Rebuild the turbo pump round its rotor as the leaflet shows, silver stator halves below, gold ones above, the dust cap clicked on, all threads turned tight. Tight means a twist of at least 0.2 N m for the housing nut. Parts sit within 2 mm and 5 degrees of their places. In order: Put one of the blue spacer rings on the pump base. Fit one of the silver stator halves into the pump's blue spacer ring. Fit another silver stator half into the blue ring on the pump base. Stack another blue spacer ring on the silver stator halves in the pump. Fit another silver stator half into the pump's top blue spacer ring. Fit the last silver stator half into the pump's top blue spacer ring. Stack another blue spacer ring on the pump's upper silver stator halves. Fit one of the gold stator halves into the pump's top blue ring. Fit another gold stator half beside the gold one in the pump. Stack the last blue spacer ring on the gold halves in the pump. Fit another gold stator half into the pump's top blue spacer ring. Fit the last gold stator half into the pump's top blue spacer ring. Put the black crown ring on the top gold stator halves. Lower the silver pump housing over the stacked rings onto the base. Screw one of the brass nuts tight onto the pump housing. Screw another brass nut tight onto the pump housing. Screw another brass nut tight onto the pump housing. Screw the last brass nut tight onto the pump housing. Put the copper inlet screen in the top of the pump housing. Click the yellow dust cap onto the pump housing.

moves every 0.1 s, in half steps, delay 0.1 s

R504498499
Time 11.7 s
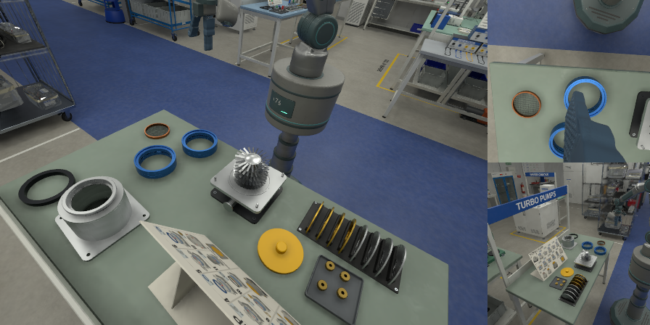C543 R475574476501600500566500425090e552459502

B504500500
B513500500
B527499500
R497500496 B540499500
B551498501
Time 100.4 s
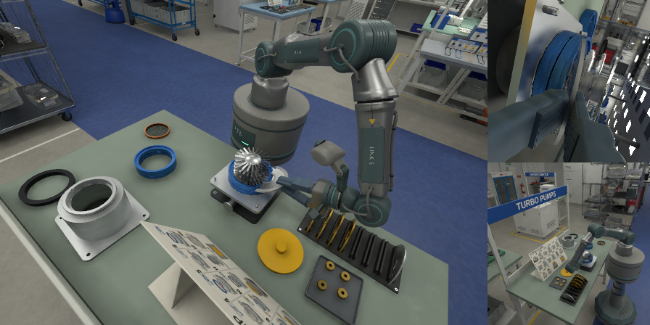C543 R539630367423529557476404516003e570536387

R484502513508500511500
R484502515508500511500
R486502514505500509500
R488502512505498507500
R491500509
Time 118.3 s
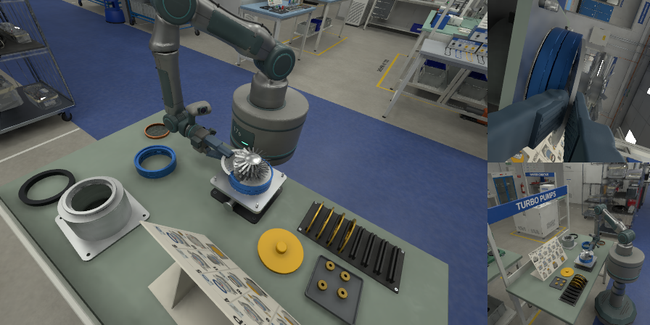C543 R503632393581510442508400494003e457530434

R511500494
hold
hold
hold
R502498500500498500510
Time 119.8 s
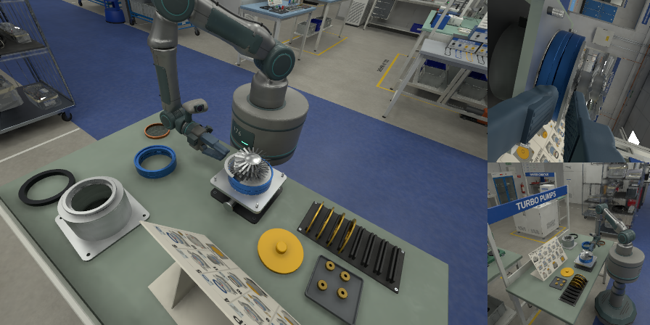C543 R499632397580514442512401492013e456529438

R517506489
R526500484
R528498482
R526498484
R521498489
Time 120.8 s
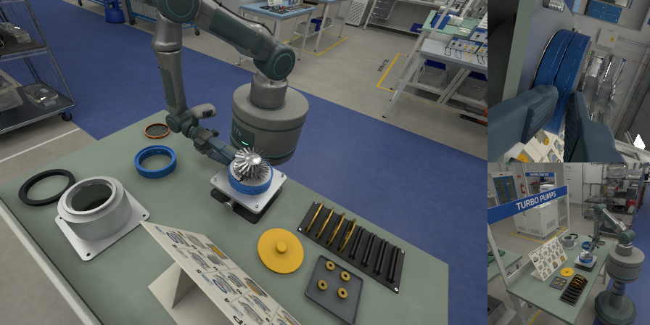C543 R505633392580517442513401490013e459528432

R504498499
hold
hold
R497496505
R490494512498496500500
R484490517498492498500
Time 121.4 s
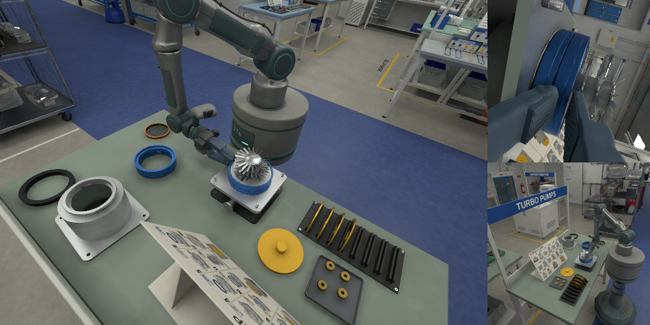C543 R505633392580517443513401490013e459528433

R482492517497486496500
R484494517499482496509
R488494514498482498500
R492494511498488498500
R497496507500494498500
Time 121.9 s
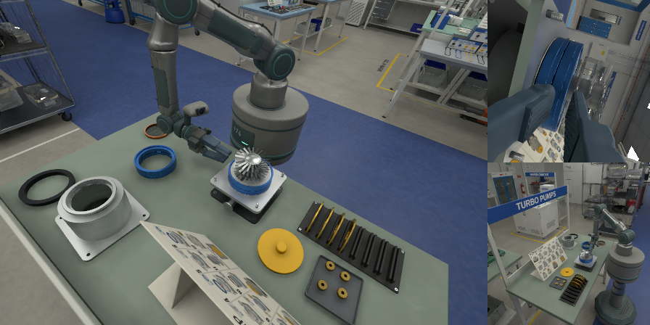C543 R501632396587514453512401494022e458529434

hold
hold
hold
hold
R500476502
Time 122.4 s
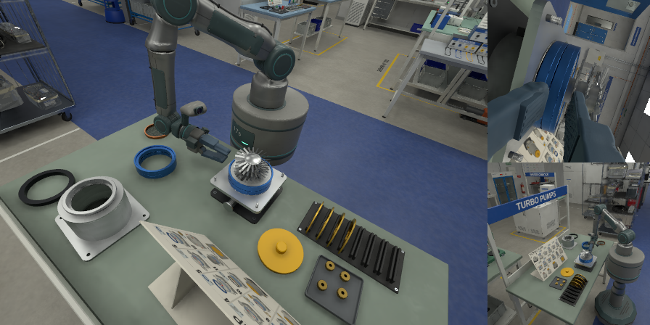C543 R500632397588513454511401494022e458530433

R493454505500500502500
R474448514508502511500
R452462519515502520500
R439486523520504525500
R435508522522506527500
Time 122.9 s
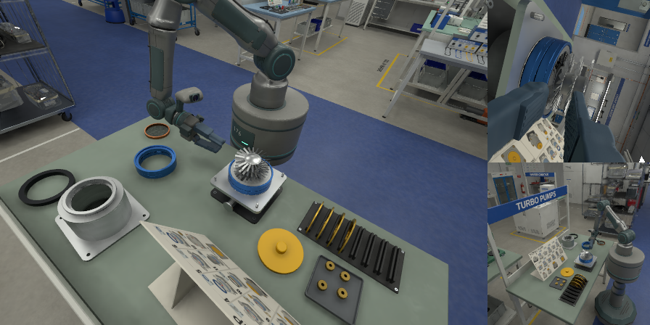C543 R493623400586524454520403487022e463518439

R433520522525508529500
R431522523525510529500
R427522525525512529500
R423522526523512529503
R421522526523512529500
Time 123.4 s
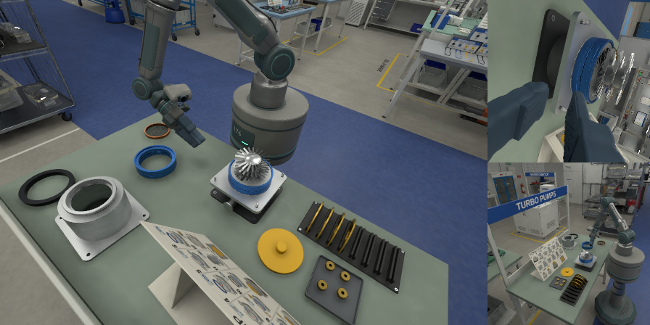C543 R475628406572553456540416464022e467509448

R419522528524514527500
R417522529524516527500
R415522529522516527500
R413520529522518527500
R415522529522518527500
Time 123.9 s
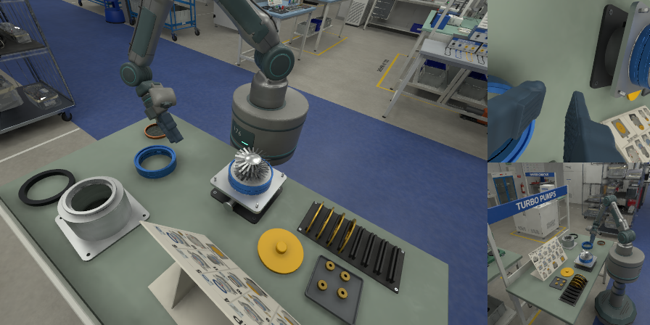C543 R451635414550578462551438441025e469505454

R415522529521518529500
R417522527520520527500
R417520527520520527500
R423518526520518525500
R438514521515516522500
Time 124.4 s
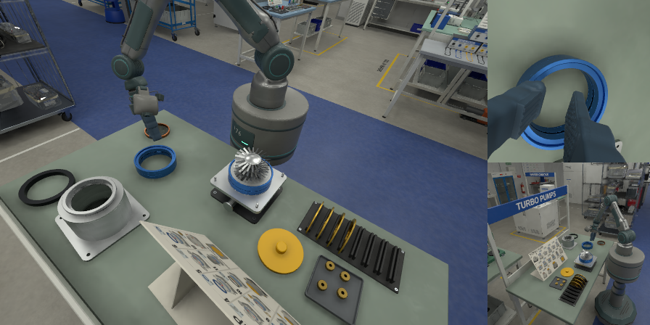C543 R429641421525592471551462423025e468505455

R456510517511512517500
R479504509508506511500
R494500503
R504498499500500502500
R504498499
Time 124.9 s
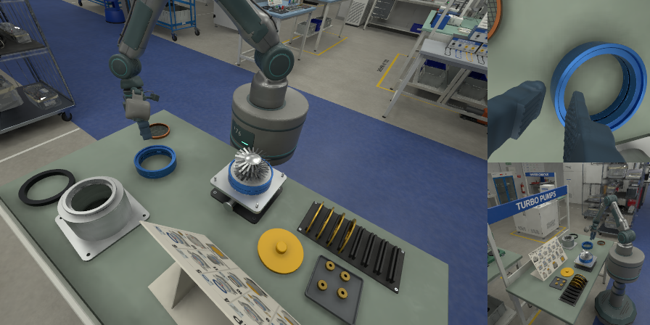C543 R423643423516595475550470419025e468505455

hold
R504502497
R509520493
R512538488
R514552486500502502500
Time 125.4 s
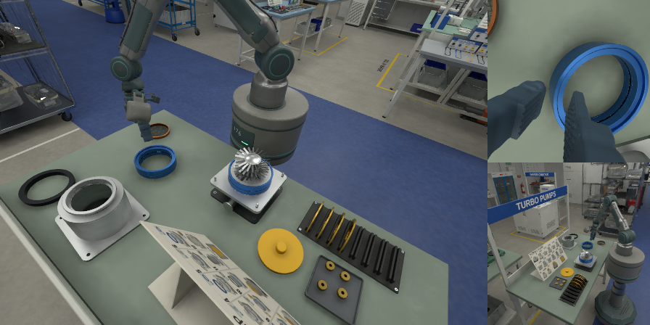C543 R424647422516595475550470419025e466507454

R512554486
R510546488
R505534493
R504516497
R502504502
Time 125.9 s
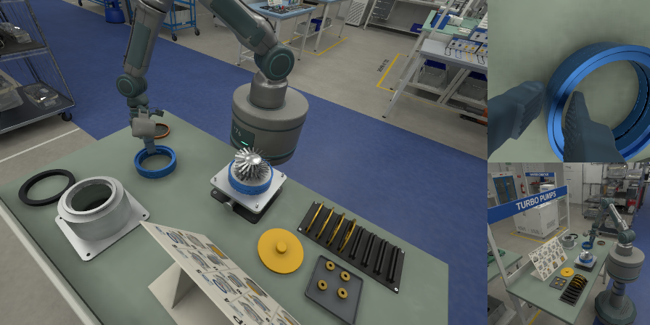C543 R425658420516596475549471418025e462513451

hold
hold
R502498500500500500475
hold
hold
hold
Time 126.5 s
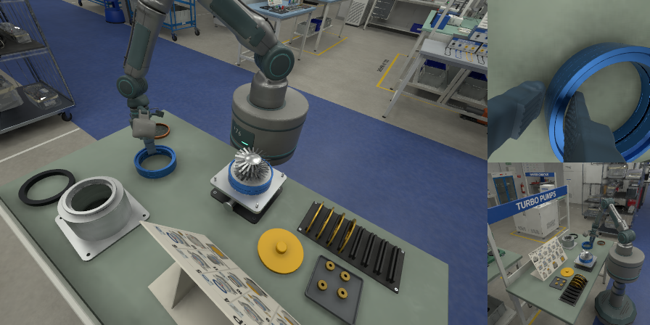C543 R425658420515596475549470418019e462514451

hold
hold
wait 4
R502494500
hold
hold
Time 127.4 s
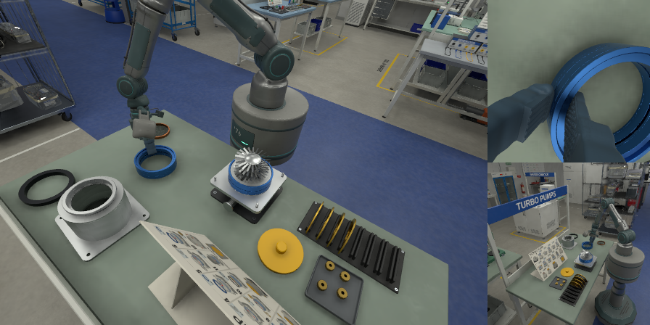C543 R425658420515596475549471418017e462513451

hold
R504476499
R505458503
R511442521498504500500
R523442543498508498500
R535462572496514499500
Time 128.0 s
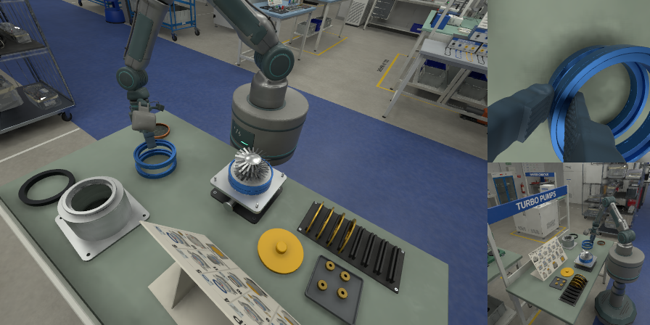C543 R426650422514596475548471417017e465508452

R544488589495518497500
R547506598497520496500
R545508598499520496500
R547506598499522496500
R547506598500524498500
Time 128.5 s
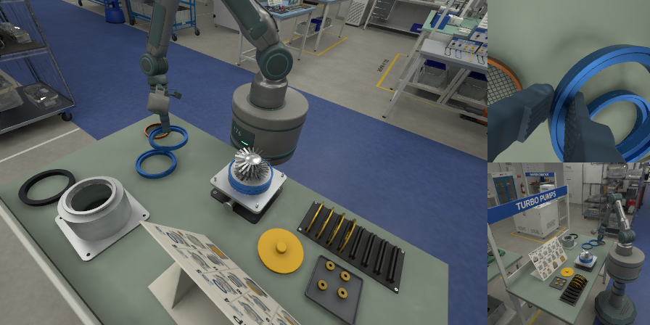C543 R438648448511595469531467411017e470500470

R547506598502526498500
R549506598502526498500
R547506598502528500500
R547508598502528502500
R542516591504526501500
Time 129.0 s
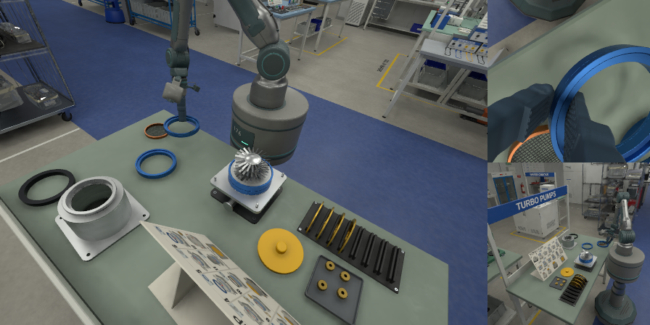C543 R449651473503595468509468406017e474498488

R536524576504522499500
R523534547504512499500
R511538521502506500500
R505526503
R502508500
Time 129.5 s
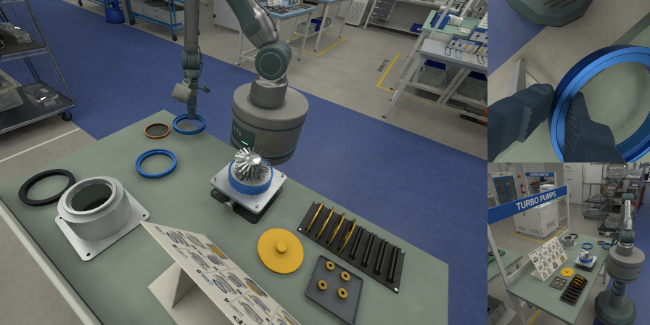C543 R454659484500595470498470405017e470503497

hold
hold
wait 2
R502498500
hold
hold
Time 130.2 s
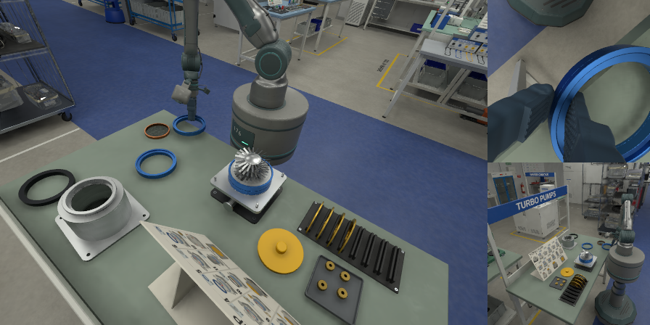C543 R454659484500596470499470404017e470504497

hold
R502504500
R502510500
R502514500
R504512499
R504506499500500502500
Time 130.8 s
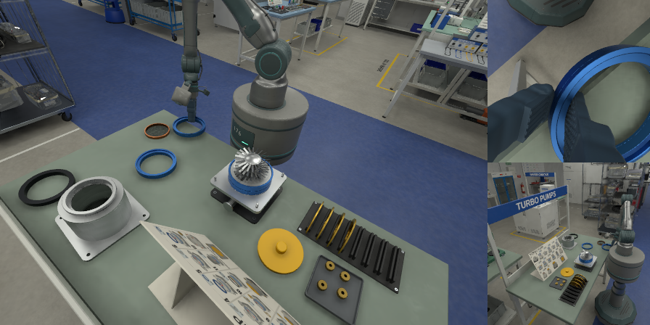C543 R454662484500596470499470404017e468506498

hold
hold
hold
R502498500500500500513
hold
